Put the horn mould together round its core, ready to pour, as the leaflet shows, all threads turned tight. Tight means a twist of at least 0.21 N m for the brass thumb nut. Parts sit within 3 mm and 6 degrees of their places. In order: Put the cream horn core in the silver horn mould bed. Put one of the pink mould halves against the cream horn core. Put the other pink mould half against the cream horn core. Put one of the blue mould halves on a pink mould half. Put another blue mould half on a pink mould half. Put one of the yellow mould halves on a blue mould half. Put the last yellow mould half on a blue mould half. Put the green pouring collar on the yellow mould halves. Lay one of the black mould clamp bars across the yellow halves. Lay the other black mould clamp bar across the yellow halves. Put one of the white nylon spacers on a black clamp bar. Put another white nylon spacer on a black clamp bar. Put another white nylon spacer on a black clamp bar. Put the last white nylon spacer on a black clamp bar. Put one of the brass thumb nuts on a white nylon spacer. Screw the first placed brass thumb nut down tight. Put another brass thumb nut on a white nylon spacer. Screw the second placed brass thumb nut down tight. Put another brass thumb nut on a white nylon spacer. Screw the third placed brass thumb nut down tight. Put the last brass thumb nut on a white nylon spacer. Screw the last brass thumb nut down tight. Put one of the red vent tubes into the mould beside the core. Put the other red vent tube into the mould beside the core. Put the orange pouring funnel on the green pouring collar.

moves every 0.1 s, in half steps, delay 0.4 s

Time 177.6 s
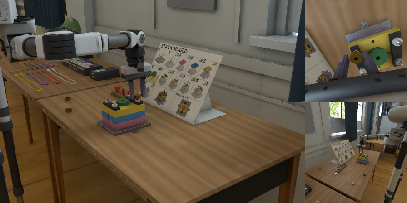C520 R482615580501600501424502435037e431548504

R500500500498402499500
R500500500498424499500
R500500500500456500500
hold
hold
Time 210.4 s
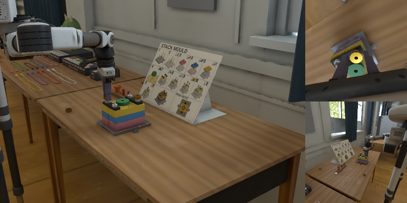C520 R452614578499600500447500585037e416542495

R500500500500386500500
R500502500500386500500
R500502500500386500500
R500500500500386500500
R500498500500386500500e501518498
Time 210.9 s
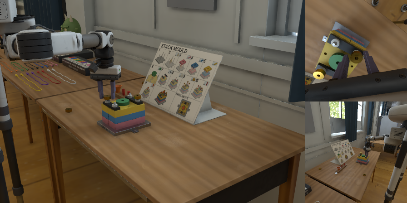C520 R452614577499600500400499508037e416545495

R500500500500386500500
R500500500501386498500
R500500500500386500500
R500500500500386500463
R500500500500400500500
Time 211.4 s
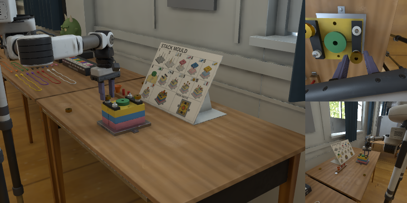C520 R452614578499600500452500412037e417550494

R500500500500418500500
R500500500500448500500
hold
hold
hold
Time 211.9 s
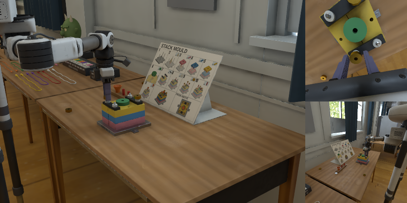C520 R452614578499600501542501409030e417552494

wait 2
R500500500500546500500
R500500500499592502500e500498497
R500500500499612502500
R500500500499614502500
R500500500500614500500
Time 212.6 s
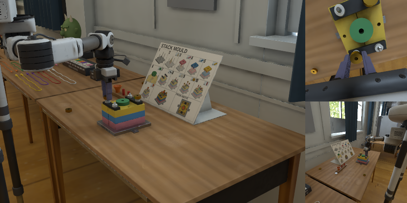C520 R452614578499600501539501408029e416552494

R500500500500614500500
R500500500500614503500
R500500500502616501500
R502500501500616500500e500494500
R502500501499614502500
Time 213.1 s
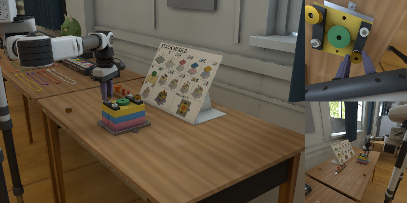C520 R452614577499600501441500419029e416549494

R502500501502614501500
R502500501502614501500
R502500501500614503500
R502500501500614503500
R503500502502614501500
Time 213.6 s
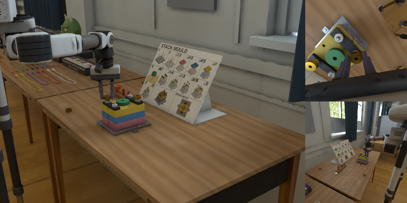C520 R452614577499600501401499510029e416546494

R503500502500614500500
R504500501502614501500
R504500501502614501500e499490502
R504500501500616500500
R504500501500616500500
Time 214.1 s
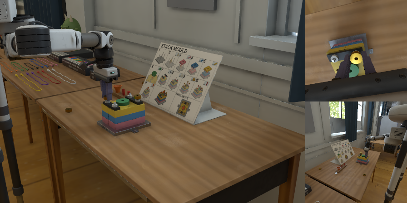C520 R451614577499600501459499591029e416541495

R503500500500614500500
R503500500500614500500
R503500500500614500500
R503500500500612500510e501486506
R503500500499598502508
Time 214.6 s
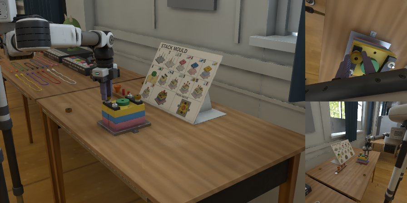C520 R451615578499600501558500582029e416537496

R503500500502576501500
R503500500500544500500
hold
hold
hold
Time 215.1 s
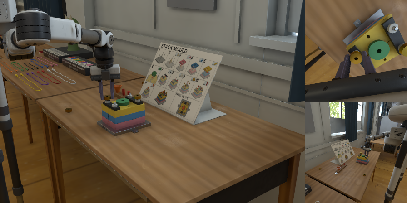C520 R452615578499600500600500510030e416534497

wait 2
R500500500500454500500
R500500500500408500500
R500500500500388500500
R498500499500386500500
R500500500500386500500e500524493
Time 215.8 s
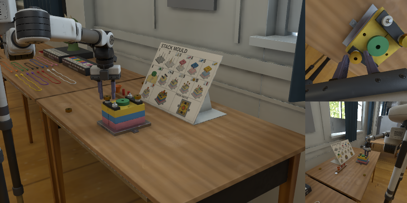C520 R452615578500600500600500500037e416533497

R500500500500386500500
R500500500498386499500
R500500500498386499500
R500500500500386500500
R500500500500386500500
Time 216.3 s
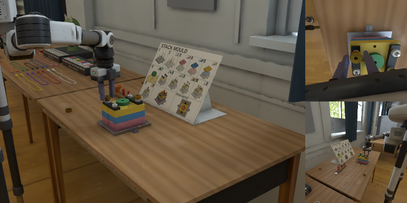C520 R452615578499600501552500585037e416538496

R500500500500386500500
R500500500500386500500e501522496
R501500498500386500500
R500500500500386500500
R500500500500386500500
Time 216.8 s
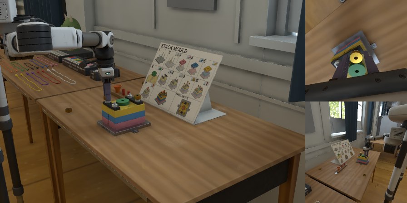C520 R452615578499600500453500588037e417542495

R500500500500386500500
R500500500500386500500
R500500500501386498500
R500500500501386498500
R500500500498386499500
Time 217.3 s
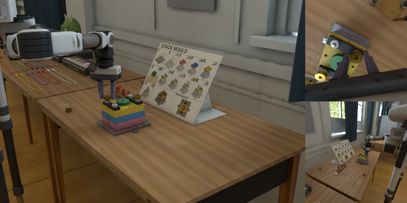C520 R452614578500600500400500504037e417546495

R500502500498386499500
R500502500500386500500e500520497
R500500500500386500500
R500498500500388500463
R500500500498402499500
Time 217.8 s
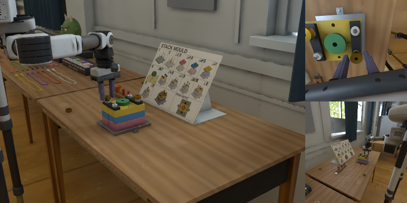C520 R452614577500600501438501422037e416548494

R500500500500424500500
R500500500500456500500
R500500500
hold
hold
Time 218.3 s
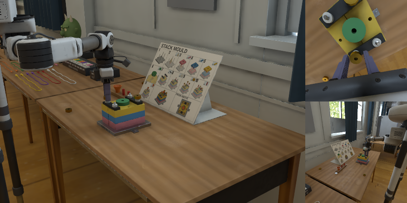C520 R452615578500600501532501405037e416551494

hold
hold
R500500500499546502500
R500500500499592502500
R500500500499612502500
R500500500500614503500e500496500
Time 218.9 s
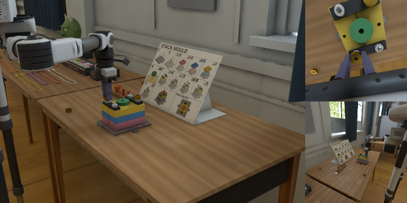C520 R452615578500600501550501413027e416552494

R500500500500614503500
R500500500500614503500
R500500500502614501500
R500500500502614501500
R500500503500614503500
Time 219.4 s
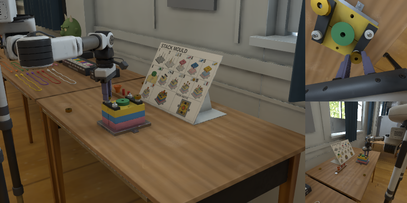C520 R452615577500600501459501409027e416549494

R500500503503614502500
R500500503503614502500
R502500501502616501500e499494502
R502500501502616501500
R503500502503614502500
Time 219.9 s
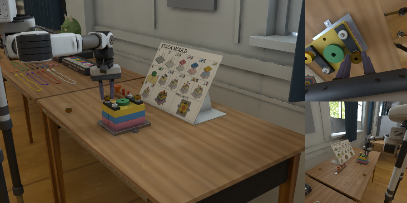C520 R452615577500600501401500489027e416546494

R503500502503614502500
R503500502503614502500
R503500502503614502500
R504500501503614502500
R504500501502614501500
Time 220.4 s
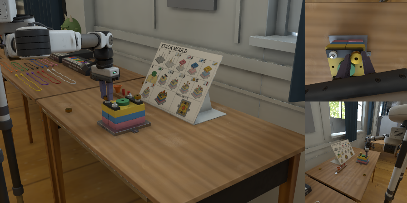C520 R451615577500600501433499574027e415543494

R504500501502616501500
R504500501502616501500e499490502
R504500501502614501500
R504500501502614501500
R504500498502612501510
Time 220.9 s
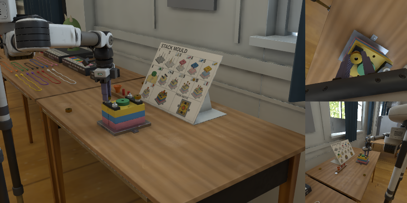C520 R451615578500600501540499592027e416537496

R504500498502598501500
R504500498502576501500
R503500500500544500500
R503500500500516500500
R500500500
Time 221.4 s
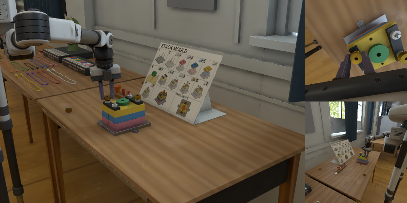C520 R451615578500600501599500516027e415533497

hold
hold
hold
R500500500500454500500
R500500500500408500500e502524494
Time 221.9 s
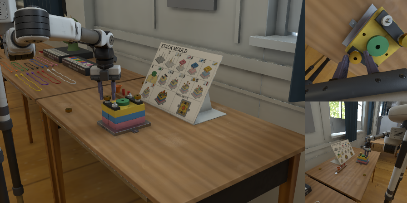C520 R452615578500600501600500497037e415532498

R500500500498388499500
R500500500500386497500
R500500500498386499500
R500500500498386499500
R500500500500386500500
R498500499500386500500
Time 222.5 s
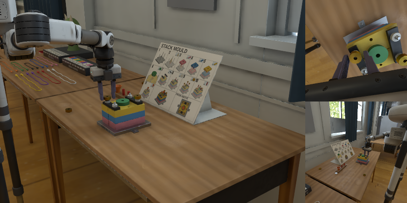C520 R452615578500600501582499557037e415536496

R500500500498386499500e502524494
R500500500500386497500
R500500500498386499500
R500500500498386499500
R500500500500386500500
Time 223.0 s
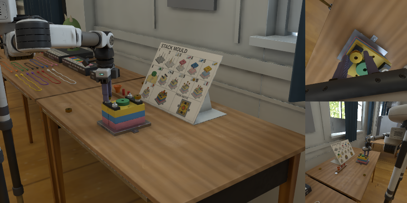C520 R452615577499600501503499600037e416539496

R500500500500386500500
R500500500498386499500
R500500500498386499500
R500500500500386500500
R500500500500386500500
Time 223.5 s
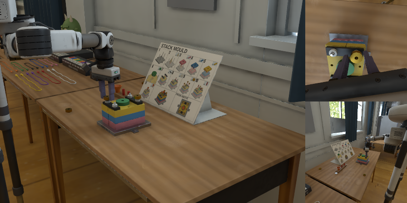C520 R452615577500600501410499544037e416544495

R500500500498386499500e499518494
R500500500498386499500
R500502500500386500500
R500500500500386500500
R500500500498386499500
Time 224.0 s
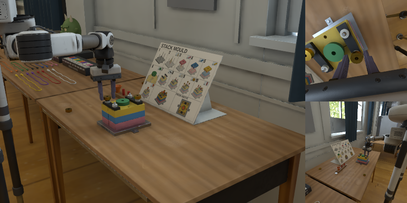C520 R452615577500600501417500445037e416547494

R500500500500388497463
R500500500500402500500
R500500500500424500500
R500500500500456500500
hold
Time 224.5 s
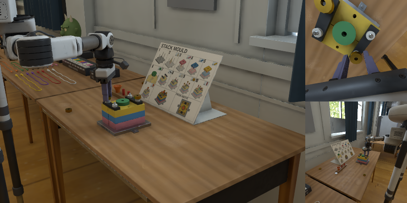C520 R452615578500600501506501400037e416550494

hold
hold
hold
hold
R500500500500546500500
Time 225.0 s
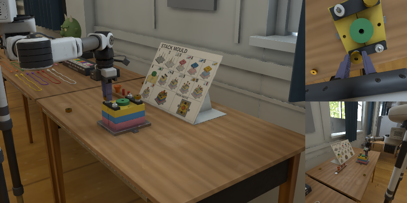C520 R452615578500600501550501413029e416551494

R500500500499592502500
R500500500500614503500e502496501
R500500500500614503500
R500500500502614501500
R500500500502614501500
R500500500502614501500
R500500500502614501500
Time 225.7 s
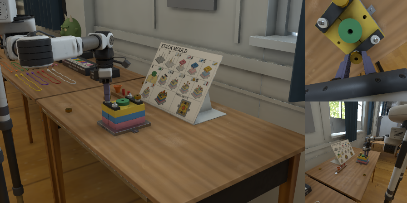C520 R452615578500600501489501401029e416549494

R500500503502614501500e500494500
R500500503502614501500
R500500503502614501500
R502500501503614502500
R503500502503616502500
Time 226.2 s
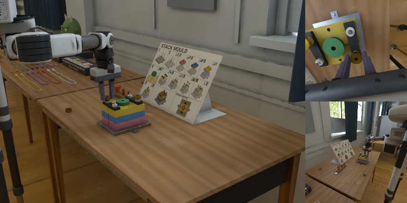C520 R452615577500600501413500450029e416546494

R503500502503616502500
R503500502502614501500
R503500502502614501500
R503500502503614502500e499492502
R504500501503614502500
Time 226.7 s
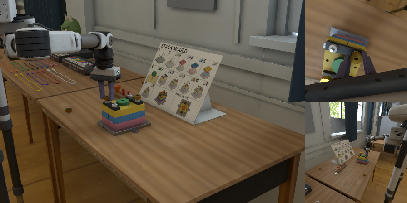C520 R451615577500600501413499550029e415544494

R504500501502614501500
R504500501503614500500
R504500501503614500500
R506500499502614501500
R506500499502616501500e499488504
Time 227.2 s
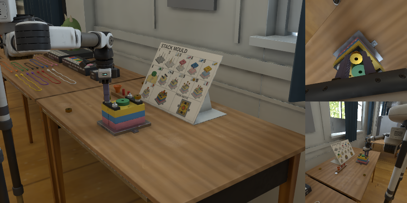C520 R451615578499600501499499600029e415540495

R504500498500612500510
R504500498500598500508
R504500498500576500500
R501500498500544500500
R500500500500516500500
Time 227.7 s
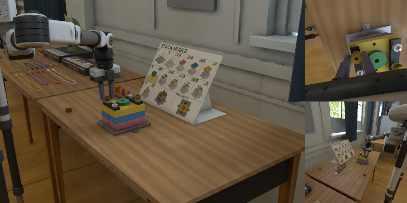C520 R451615578500600502591499542029e415534497

hold
hold
hold
hold
R500500500500458500500
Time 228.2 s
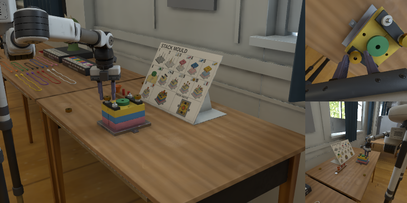C520 R452615578501600502600499497037e415532497

R500500500498414499500
R500500500498396499500e502522494
R500500500498396499500
R500500500498396499500
R500500500498394499500
R500500500498394499500
R500500500500396497500
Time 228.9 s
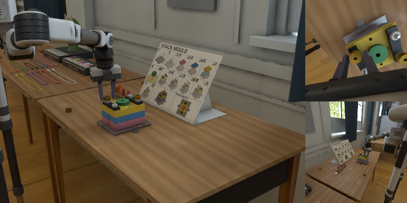C520 R452615578500600502585499553037e415536496

R500500500500396497500
R500500500498394499500e501518496
R500500500498394499500
R500500500498396499500
R498500499498396499500
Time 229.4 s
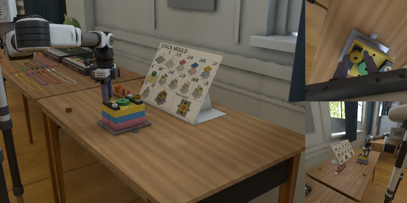C520 R452615578501600502506498600037e415539495

R500500500500394497500
R500500500500394497500
R500500500498396499500
R500500500498396499500
R500500500498394499500
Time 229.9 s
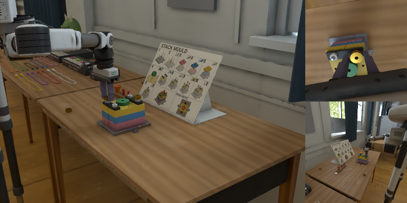C520 R452615578501600501421500562037e415543494

R500500500498394499500
R500500500498396499500e503514500
R500500500498396499500
R500500500498394499500
R500500500498394499500
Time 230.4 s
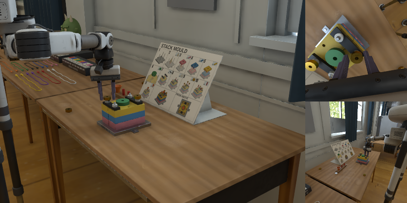C520 R452615578501600502404501471037e415545494

R500500500498398499463
R500500500498410499500
R500500500500426500500
R500500500500456500500
R500500500500484500500
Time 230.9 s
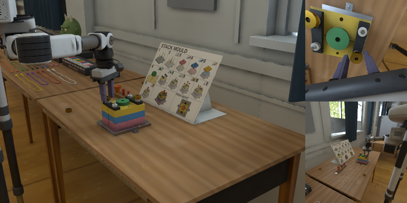C520 R452615578501600501469501405037e416548494

hold
hold
hold
hold
R500500500500546500500e502504501
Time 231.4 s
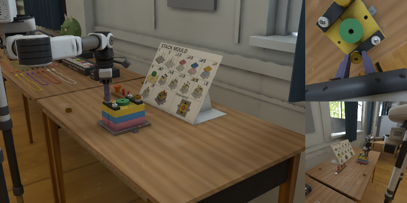C520 R452615578500600502513502401029e416549494

R500500500500590500500
R500500500502610501500
R500500500502612501500
R499500502503612502500
R499500502503612502500
R500500503503612502500
R500500503502612501500
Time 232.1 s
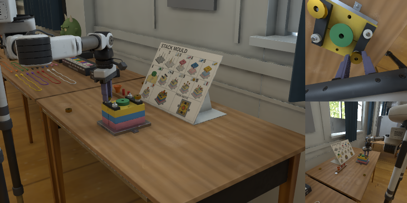C520 R452615577501600501453501412029e416547494

R500500503502612501500
R500500503503612502500
R503500502503612502500
R503500502502612501500e502494501
R503500502502612501500
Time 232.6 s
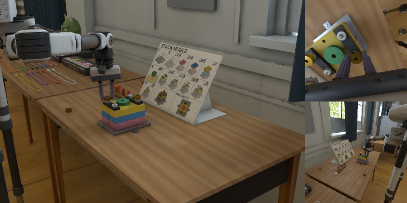C520 R452615577500600501400500494029e416544494

R503500502503614502500
R503500502503614502500
R504500501503612502500
R504500501502612501500
R504500501502612501500
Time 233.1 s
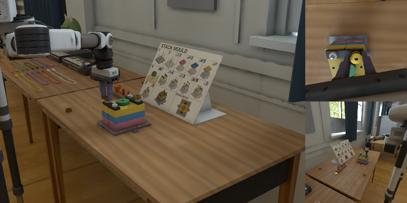C520 R451615577500600501443499582029e415541495

R504500501502612501500
R504500501502610501500
R506500499503598500500
R506500499503582500500e496494502
R504500498500564500500
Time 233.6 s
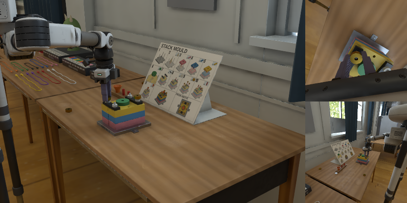C520 R451615578500600501541499591029e415536496

R504500498500546500500
R503500500501524498500
R502500501501508498500
hold
hold
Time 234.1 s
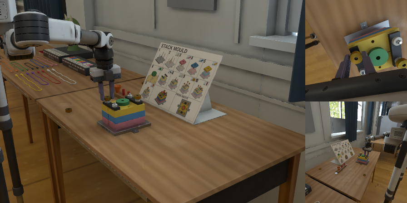C520 R452615578500600502591499542029e415534497

R503500502500530500500
R503500502500558500500
R503500502501558498500
R502500501501542498500
R502500501501522498500
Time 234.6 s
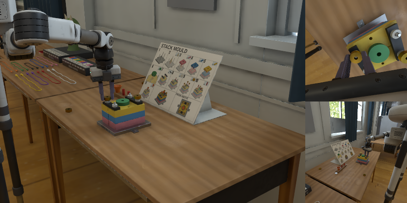C520 R452615577500600502595500530028e415533497

hold
hold
R504500501501502498510
R504500501501502498509
hold
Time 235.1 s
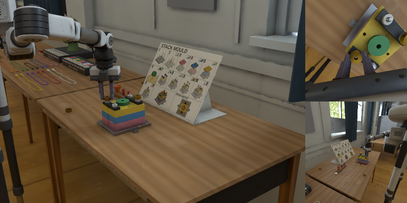C520 R451615578500600501600500494027e415531498

hold
R500498500
R497488500500500500500
R496474502499498502500
R501458516499492502500
R509452535500486500500e522486517
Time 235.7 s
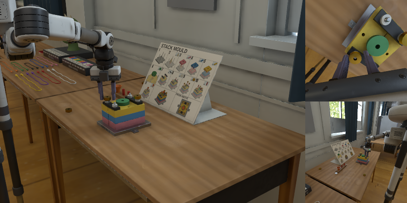C520 R452615578501600502600500493037e415531498

R516474568503474500500e560504534
R521502597503460500515
R524516612503448500500
R526516614504440498500
R524516612504434498500
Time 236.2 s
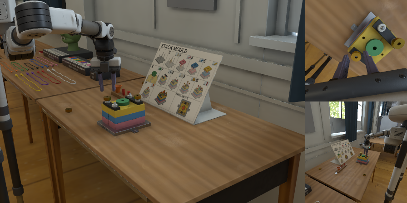C520 R453606585500600502600500504036e420528502

R524516612505430496500
R524518612505426496500
R526516611504422495500
R526516611505420494500
R526516611506418492500e548542595
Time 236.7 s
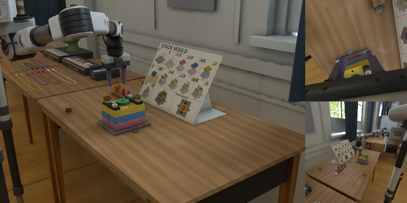C520 R459610612499600505586499551051e442533519

R524516612506416492500
R524516612506414492500
R527516612505414491500
R527516612506414489500
R527516609507416488500
